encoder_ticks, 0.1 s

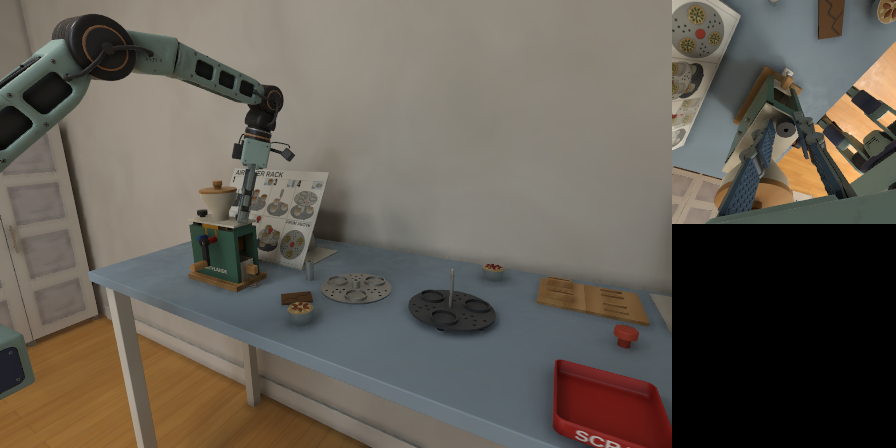R joints 20 41 12 64 1 88 -144, 572 -86 190, -18 19 -97, -72 -70 -1, 31. Torso joints 349. Base. Camera -81 -690 373, 86 45 -25, 46 -89 -2
2272,2515,2183,2775,2063,3047,405,31,349,0,0,2048

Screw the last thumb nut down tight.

2272,2448,2118,2881,2160,2949,653,18,350,0,0,2048
